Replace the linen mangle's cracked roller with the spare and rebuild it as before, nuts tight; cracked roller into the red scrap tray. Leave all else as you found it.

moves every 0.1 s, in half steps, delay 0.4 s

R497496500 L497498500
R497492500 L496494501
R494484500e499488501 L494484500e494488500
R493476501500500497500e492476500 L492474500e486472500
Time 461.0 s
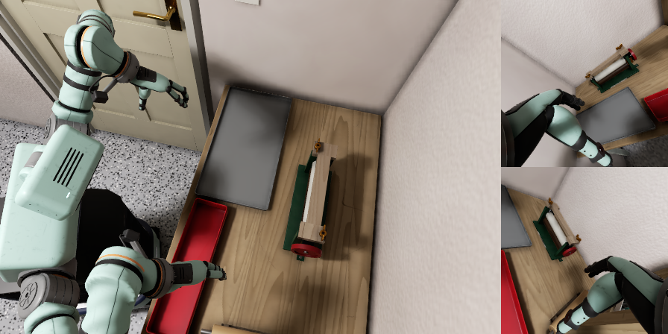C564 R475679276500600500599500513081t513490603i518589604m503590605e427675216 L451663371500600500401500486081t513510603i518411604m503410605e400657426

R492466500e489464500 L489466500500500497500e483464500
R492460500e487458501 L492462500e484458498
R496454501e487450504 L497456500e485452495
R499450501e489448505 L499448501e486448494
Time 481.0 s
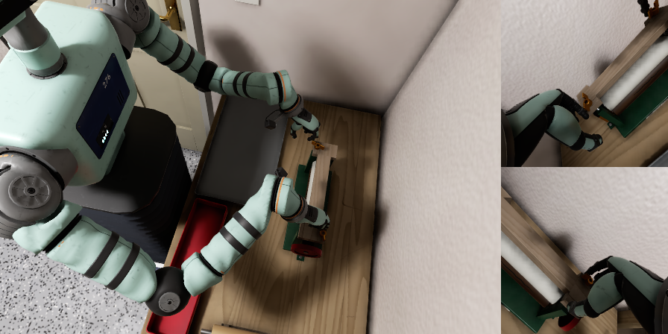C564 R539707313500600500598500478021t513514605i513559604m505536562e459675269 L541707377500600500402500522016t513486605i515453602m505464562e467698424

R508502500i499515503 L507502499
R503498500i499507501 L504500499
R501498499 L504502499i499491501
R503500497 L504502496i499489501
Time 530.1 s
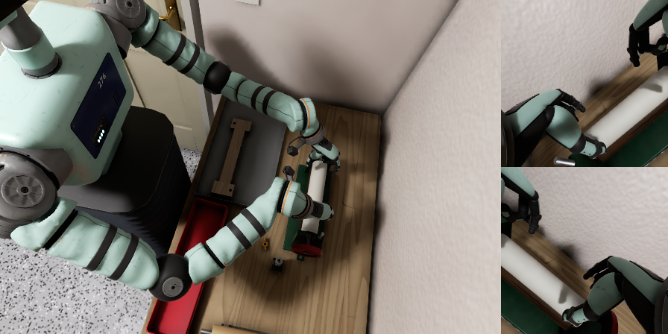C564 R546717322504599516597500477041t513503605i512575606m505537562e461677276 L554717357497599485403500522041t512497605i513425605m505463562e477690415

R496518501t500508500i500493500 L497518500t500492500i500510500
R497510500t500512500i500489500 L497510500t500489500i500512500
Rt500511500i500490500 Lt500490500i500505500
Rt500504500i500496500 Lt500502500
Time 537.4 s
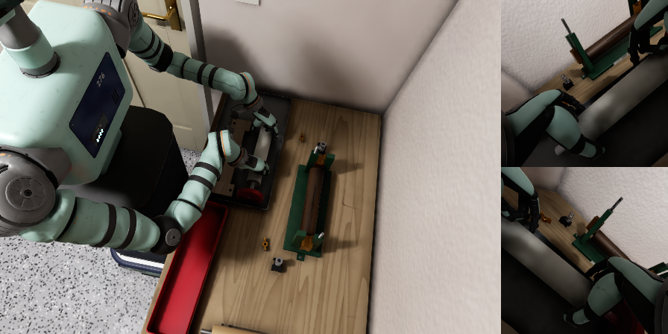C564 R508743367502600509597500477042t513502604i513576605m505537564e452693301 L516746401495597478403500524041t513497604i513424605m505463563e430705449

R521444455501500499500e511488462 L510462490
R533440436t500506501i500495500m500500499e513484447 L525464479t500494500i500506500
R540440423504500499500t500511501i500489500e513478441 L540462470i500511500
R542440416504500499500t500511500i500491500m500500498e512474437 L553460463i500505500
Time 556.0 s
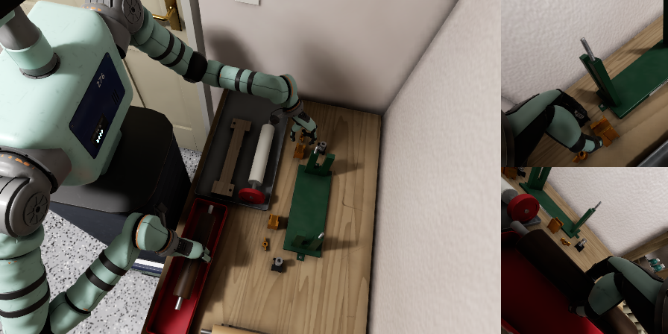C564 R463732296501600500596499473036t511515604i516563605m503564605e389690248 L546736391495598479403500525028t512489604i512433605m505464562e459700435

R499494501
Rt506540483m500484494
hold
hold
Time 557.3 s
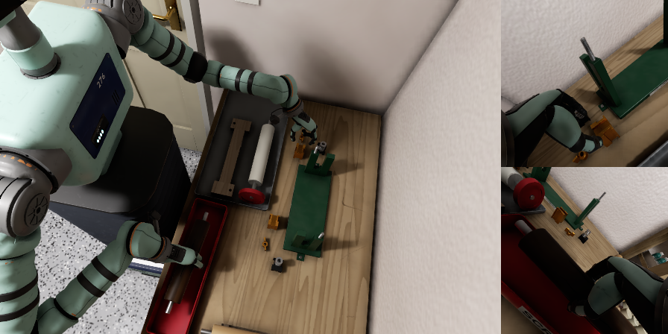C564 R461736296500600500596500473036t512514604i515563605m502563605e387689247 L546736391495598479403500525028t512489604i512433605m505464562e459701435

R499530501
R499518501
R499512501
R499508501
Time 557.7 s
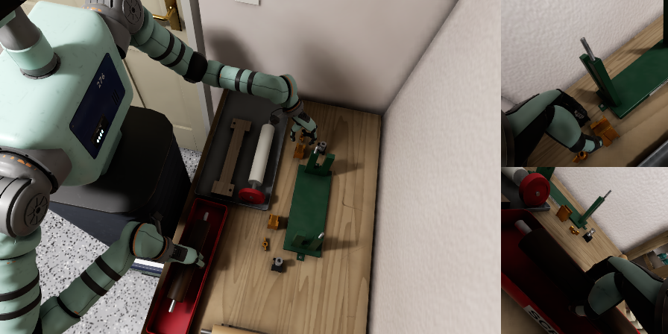C564 R462742297500600500597500475036t512514604i515563605m502563605e388691248 L546736391495598479403500525028t512489604i512433605m505464562e459701435

R499502501
hold
Rt503540483
hold
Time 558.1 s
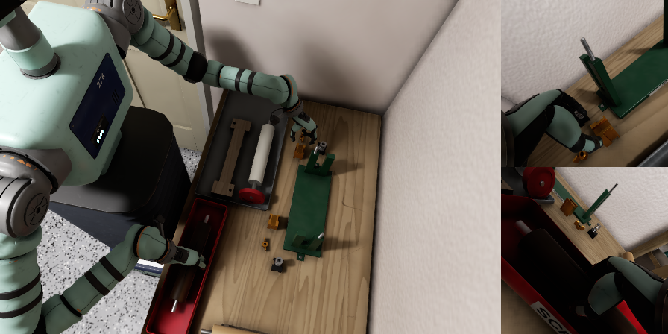C564 R462749297500600500597500475036t512514604i515563605m502563605e388692250 L546736391495598479403500525028t512489604i512433605m505464562e459701435

R497498500t501532490i502476493m501488497
Rt500511498i501492499m500496499
R497496500t500499500i499500500m500501500
R499496501t500499500i499501500m500501500e506496494
R499494501t500499500i499502500m500502500
Rt500499500i499502500m500502500
R497494500t500495500i500505500m500505500
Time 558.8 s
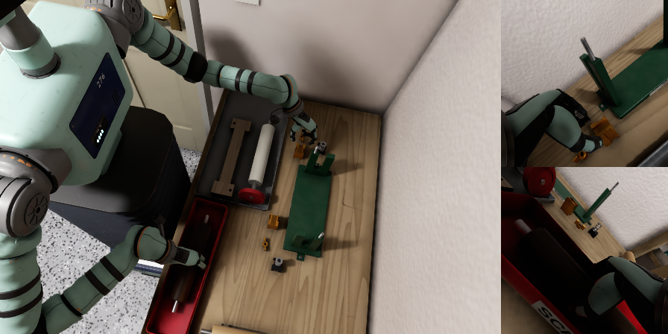C564 R462749297500600500597500475038t512513604i516563605m502564605e388692250 L546736391495598479403500525028t512489604i512433605m505464562e459701435

Rt501492500i501510500m501508500
R499496501t501495500i502508500
Rt501498500i502503500m501505500
Rt500501500i502499500m501503500
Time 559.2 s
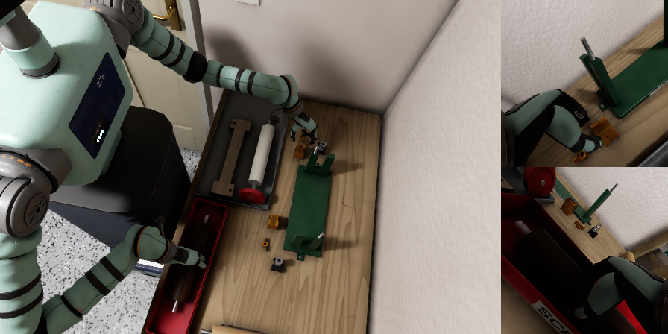C564 R462749297500600500597500475043t512511604i515566605m502566605e388691249 L546736391495598479403500525028t512489604i512433605m505464562e459701435

Rt500501500i501498500m501502500
hold
hold
R499478501m501501499
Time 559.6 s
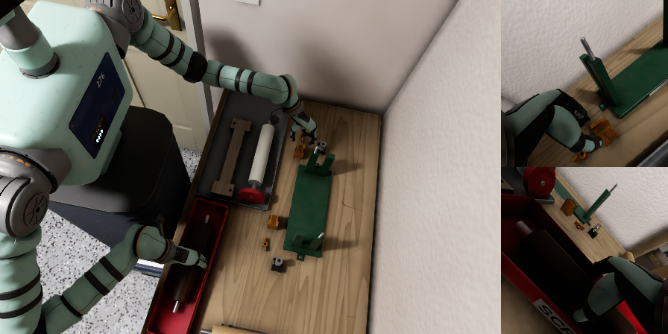C564 R461748297500600500597500475056t512505604i517574605m503573605e388691249 L546736391495598479403500525028t512489604i512433605m505464562e459701435

R499460501
R497450500m500499500
R500448497500502500500t500497500i500503500m499501500
R512458486501510499500t500495500i500505500m499503500
R522470471500518497500m500503500e509500497
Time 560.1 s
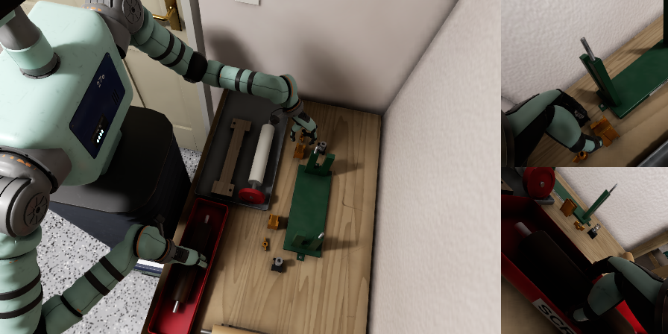C564 R462745297500600500597500475055t512506604i518573605m504575605e388691249 L546736391495598479403500525028t512489604i512433605m505464562e459701435

R529478461502526496500e510504502
R534484457503532494500e508510509
R532486458503534494500
R529488461502534496500
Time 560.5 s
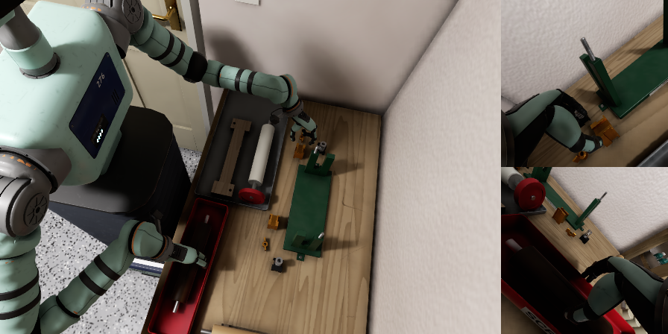C564 R463736295500600501595500470061t512503604i518576605m503576605e389690248 L546736391495598479403500525028t512489604i512433605m505464562e459701435

R526490464502534496500
R528490465502534493500
R526490467502534493500
R523492467502534496500e519520526
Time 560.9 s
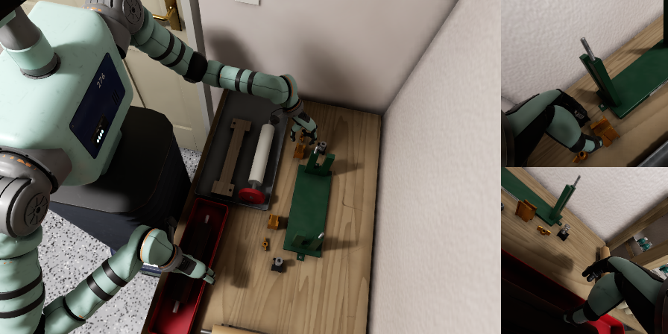C564 R471733285504600503585498448063t512502604i518578605m504577605e390693251 L546736391495598479403500525028t512489604i512433605m505464562e459701435

R525492468502532496500
R528490468502532493500
R525492468502534493500
R523492467503534494500
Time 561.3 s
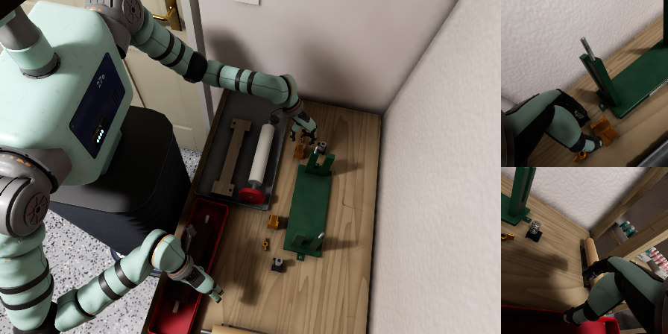C564 R478731278509600503568496427063t512502604i518578605m504577605e393698257 L546736391495598479403500525028t512489604i512433605m505464562e459701435

R525492468502534496500
R525492468502534496500e537514528
R526492467502534493500e539508521
R526492464502534493500
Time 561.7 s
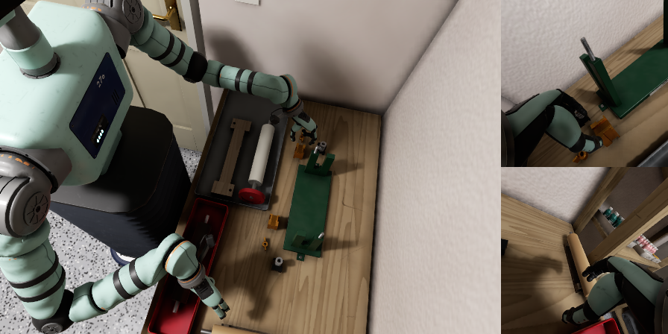C564 R484730270513599503547496412063t512502604i518578605m504577605e399703264 L546736391495598479403500525028t512489604i512433605m505464562e459701435

R526492464502532496500
R529494464502532496500
R532494461503534494500
R532494458503532494500
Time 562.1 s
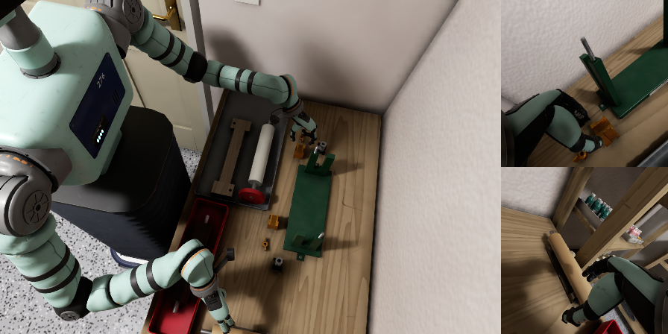C564 R489729263517599501526497403063t512502604i518578605m504577605e405705269 L546736391495598479403500525028t512489604i512433605m505464562e459701435

R532498458500530494500
R531502460499526496500e545484496
R518512475500516497500e524488488
R503522492
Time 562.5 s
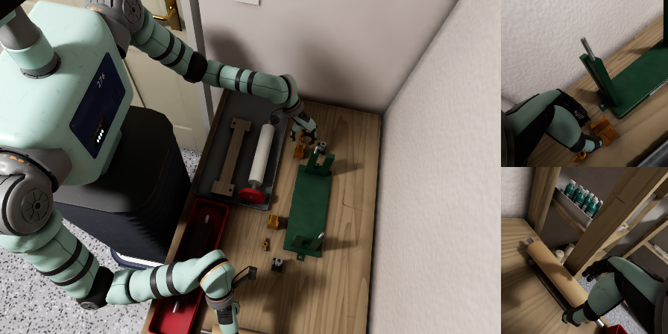C564 R498728253521598499497499400063t512502604i518578605m504577605e418705275 L546736391495598479403500525028t512489604i512433605m505464562e459701435

R499514499
hold
hold
hold
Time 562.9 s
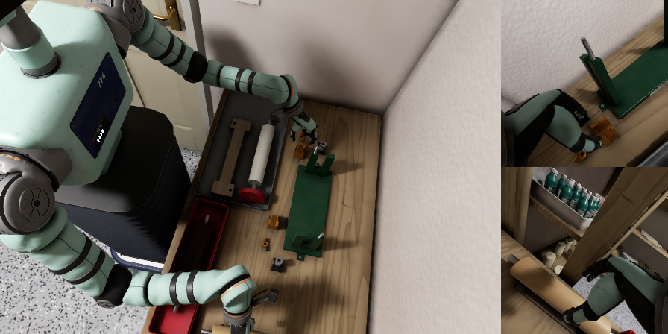C564 R503730247522597496481500402063t512502604i518578605m504577605e424703274 L546736391495598479403500525028t512489604i512433605m505464562e459701435

R501512499i500499500m500499500
R504528496
R509536495
R510540493
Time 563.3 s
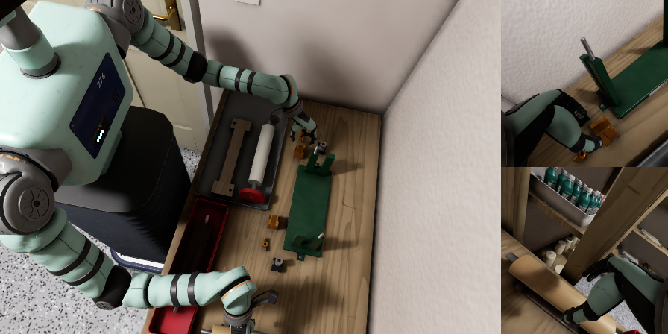C564 R503732246523597496481500402063t512502604i518578605m504577605e424703274 L546736391495598479403500525028t512489604i512433605m505464562e459701435

R510538496500498500500t500501500
R507530499t500503500i500497500m500497500
R503520500t500509500i500492500m500491500
R500510500t500512500i500488500m500488500
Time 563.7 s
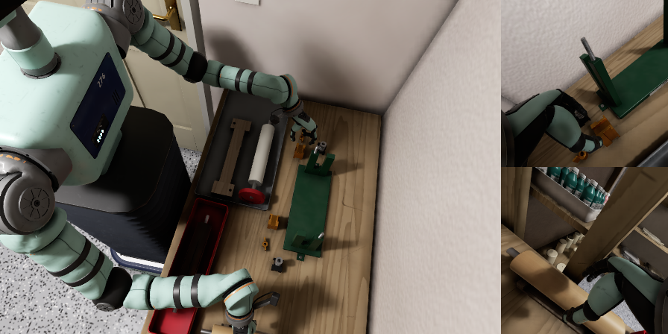C564 R505739245522597495481500402063t512501604i518577605m504576605e425702272 L546736391495598479403500525028t512489604i512433605m505464562e459701435

Rt500512500i500489500m500489500
R499498501t501510500i500494500m500497500
Rt502523495i500486497m500494498
Rt504537487i499477493m500489496
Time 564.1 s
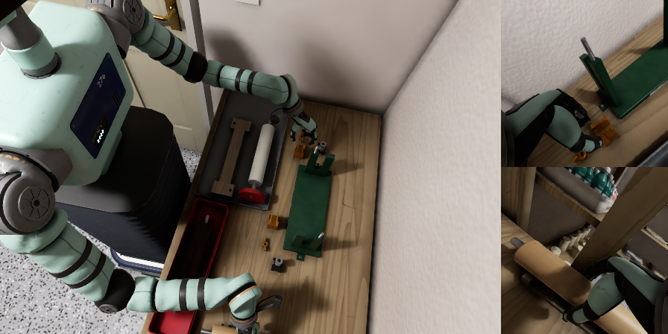C564 R507746245522597496482500402052t512507604i518571605m504571605e426702272 L546736391495598479403500525028t512489604i512433605m505464562e459701435

Rt504539485i499474492m500487496
Rt504540483i499471491m500484496
hold
hold
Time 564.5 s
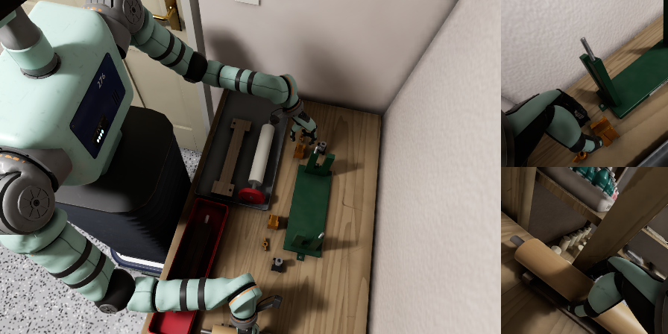C564 R507747245522597496482500402038t513515605i518565605m504565605e426702272 L546736391495598479403500525028t512489604i512433605m505464562e459701435

R497494500
hold
hold
hold
R497492500
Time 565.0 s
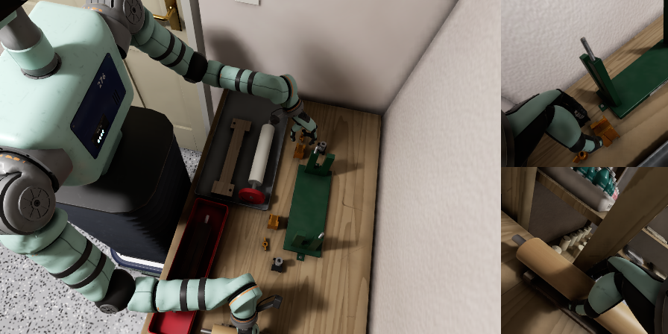C564 R507747245522597496482500402036t512516604i516565605m503564605e426702272 L546736391495598479403500525028t512489604i512433605m505464562e458701435

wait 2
R499494501
hold
R499484501e502496493
R499466501
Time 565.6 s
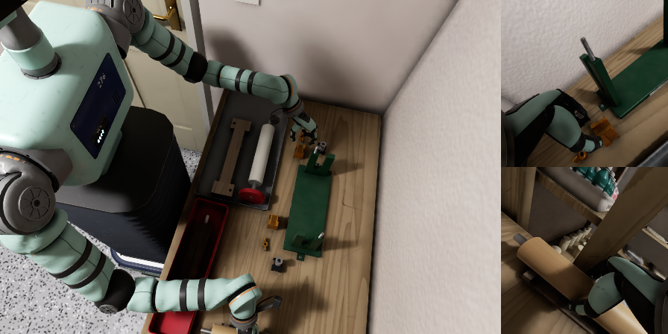C564 R507747245522597496482500402036t512516604i516565605m503564605e426702272 L546736391495598479403500525028t512489604i512433605m505464562e458701435

R498444504500496500500
R500422508500490500500
R505410517499484499500e504496499
R513404534500476500500e514494500
R523406550500468500500
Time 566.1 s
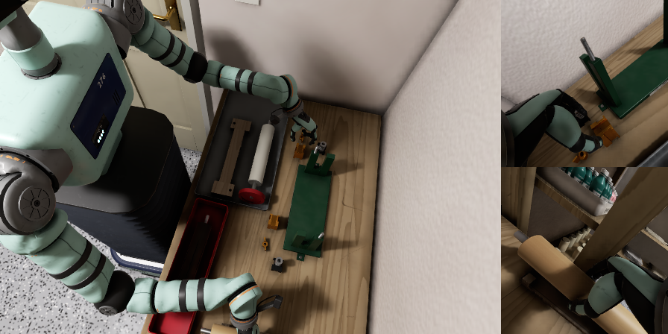C564 R507740245522597496483500401036t512516604i516565605m503564605e426702271 L546736391495598479403500525028t512489604i512433605m505464562e458701435

R530416563500466500500t503540483
R531428570500466500500
R532438572500464500500e534488512
R532448572500464500500e534486507
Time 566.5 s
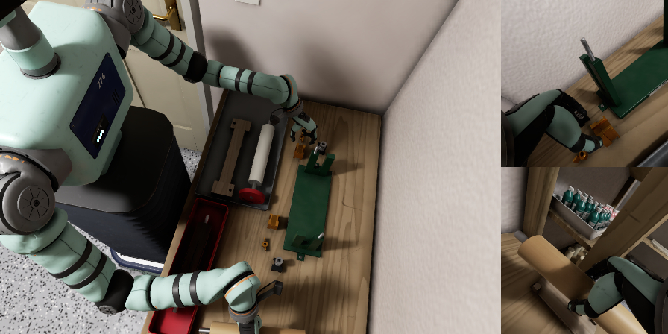C564 R509723250523597500498500400036t512516604i516565605m503564605e427701272 L546736391495598479403500525028t512489604i512433605m505464562e458701435

R532454572500466500500e534486509
R531460573500464500500e535484511
R532462574500464500500e534482509
R533466573500466500500e535480508
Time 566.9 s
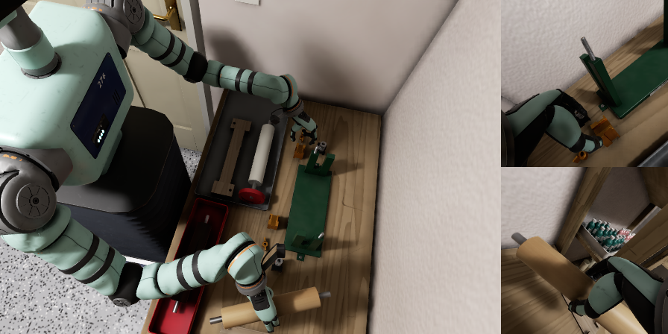C564 R517708268522597506528500404036t511516604i516565605m503564605e435699276 L546736391495598479403500525028t512489604i512433605m505464562e458701435

R533470573500466500500
R532474574503464500500
R532476574503464500500
R533480576501466499500e535472505
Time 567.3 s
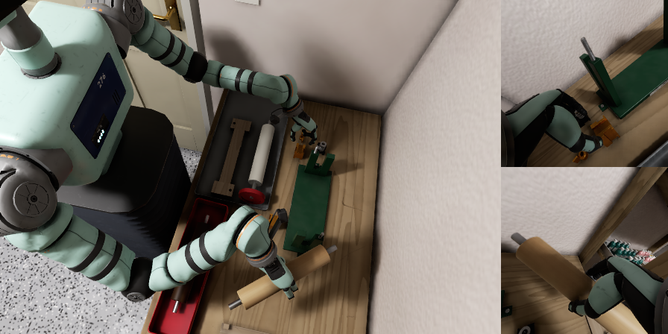C564 R525701285519597511553499415036t511516604i516565605m503564605e443695278 L546736391495598479403500525028t512489604i512433605m505464562e458701435

R535482580501466499500e538468505
R536486582500464500500
R537490583500464500500
R539496587501466499500
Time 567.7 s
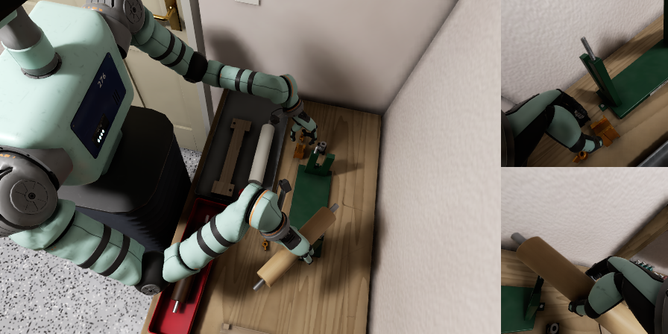C564 R533697302515597517574500432036t511516604i516565605m503564605e450690280 L546736391495598479403500525028t512489604i512433605m505464562e458701435

R541504593501466499500e543456520
R540516589501468499500e543448514
R536532576501472499500e538450514
R525544556501478499500e522470515
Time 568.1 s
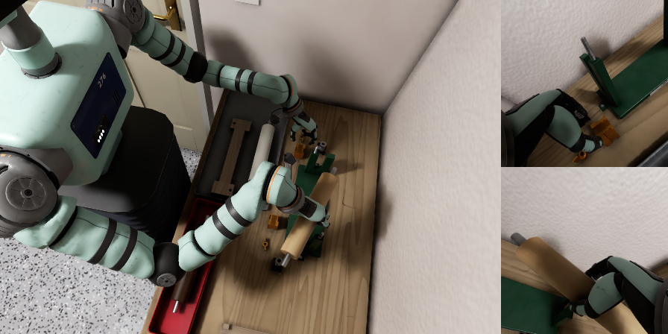C564 R542696321510598520589500455036t511516604i516565605m503564605e459683285 L546736391495598479403500525028t512489604i512433605m505464562e458701435

R511554526501488499500e505498511
R501552504501494499500e496510507
R497542497
R496526496
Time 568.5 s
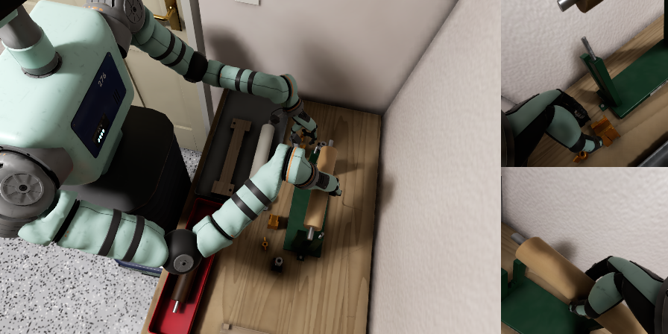C564 R550704339505598521597500475036t511516604i516565605m503564605e467674289 L546736391495598479403500525028t512489604i512433605m505464562e458701435

R497508497
hold
hold
R496494498
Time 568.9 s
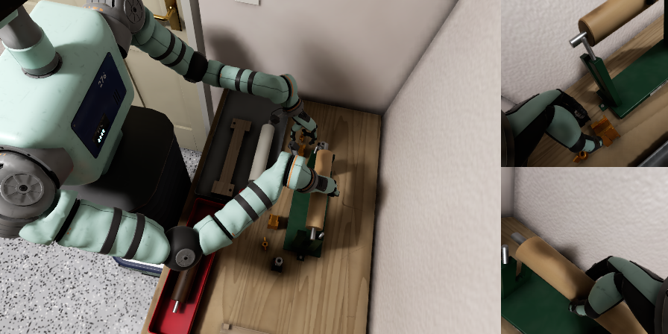C564 R550714340505598521598500478036t511516604i516565605m503564605e465676290 L546736391495598479403500525028t512489604i512433605m505464562e458701435

R496498498499502501500
R496506501494502503500
R496518504493502501500
R496528501494502500500
R497538500
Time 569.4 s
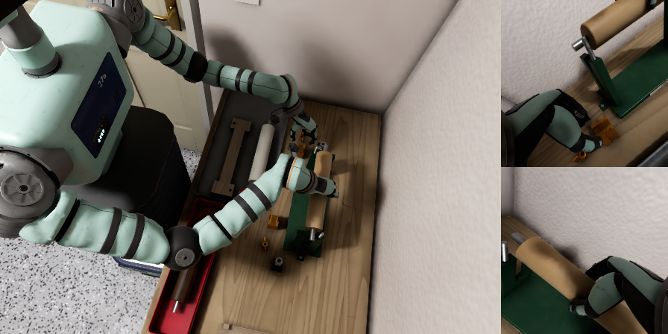C564 R550715340505598521597500478036t511516604i516565605m503564605e465676291 L546736391495598479403500525028t512489604i512433605m505464562e458701435

R497548500
R496556498
R496558498
R497548497
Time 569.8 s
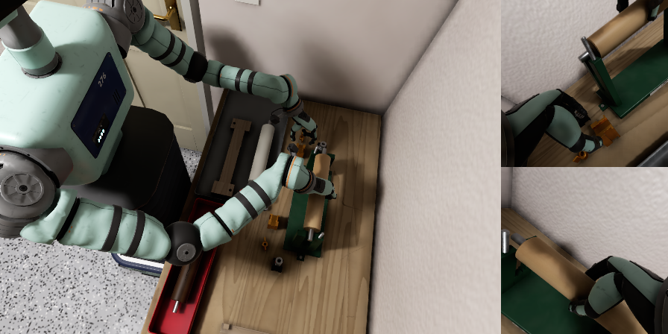C564 R550720340504598517597500476036t511516604i516565605m503564605e465677293 L546736391495598479403500525028t512489604i512433605m505464562e458701435

R497532497
R496518498
R496510498
R496508498
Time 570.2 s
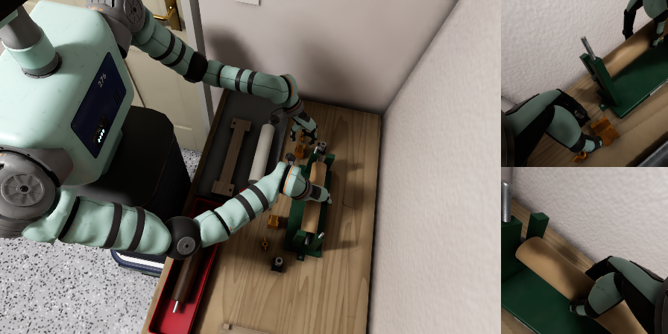C564 R550734340504598517597500476036t511516604i516565605m503564605e464679297 L546736391495598479403500525028t512489604i512433605m505464562e458701435

R496508498
R499504499
hold
R496500498
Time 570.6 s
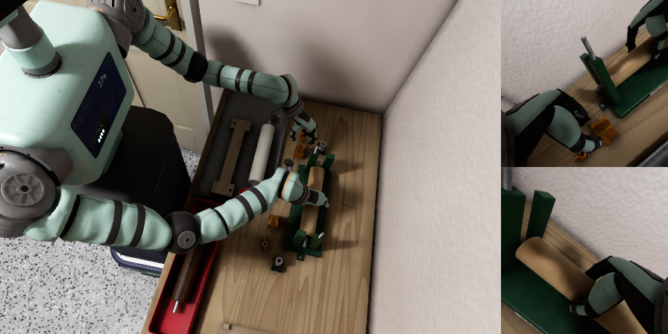C564 R550740340504598517597500476036t511516604i516565605m503564605e463680299 L546736391495598479403500525028t512489604i512433605m505464562e458701435

hold
hold
Rt502522494i501485497m500492498
Rt500501500i500500501m500499500
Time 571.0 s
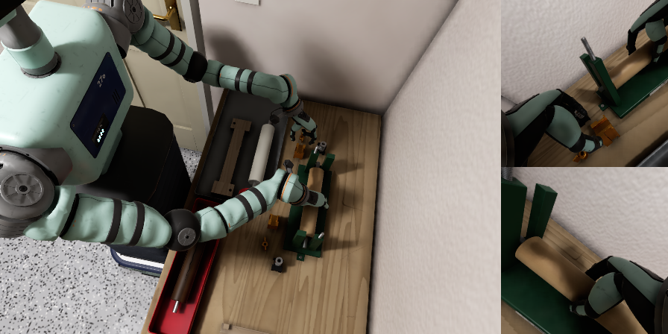C564 R550742340504598517597500476036t511516604i516565605m503564605e463680301 L546736391495598479403500525028t512489604i512433605m505464562e458701435

Rt500499500i500501500m500501500
R496498498t500499500i499501500m500501500
Rt500499500i499501500m500502500
R499494499t500498500i500502500m500502500
Rt501490500i501508500m500508500
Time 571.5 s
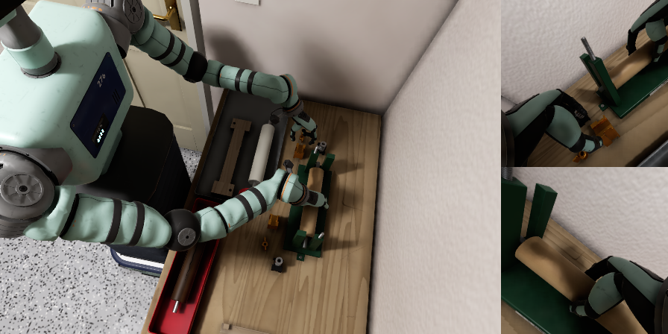C564 R550742340504598517597500476039t511514604i516566606m503565605e463680301 L546736391495598479403500525028t512489604i512433605m505464562e458701435

Rt502491500
R496496498t502494500i502504500m501504500
Rt501499500i501500500m501500500
Ri501498500
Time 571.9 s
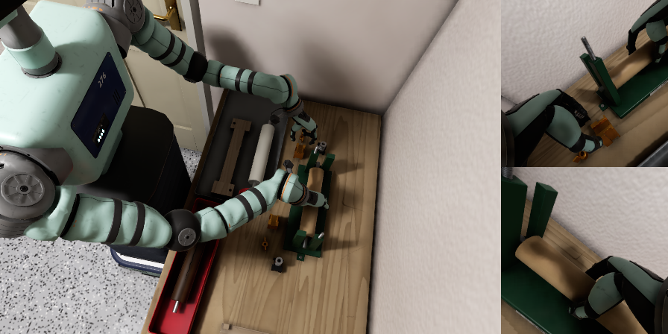C564 R550742340504598517597500476042t510513604i515568606m503567605e463680301 L546736391495598479403500525028t512489604i512433605m505464562e458701435

hold
Rt500501500
R497496497
R497498497
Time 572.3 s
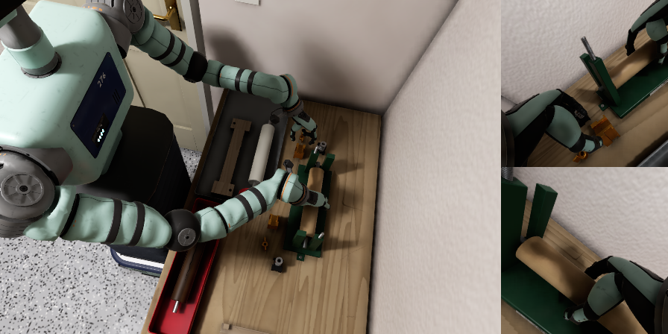C564 R550742340504598517597500476056t512505604i517574606m504573605e463680301 L546736391495598479403500525028t512489604i512433605m505464562e458701435

hold
R496496498
hold
hold
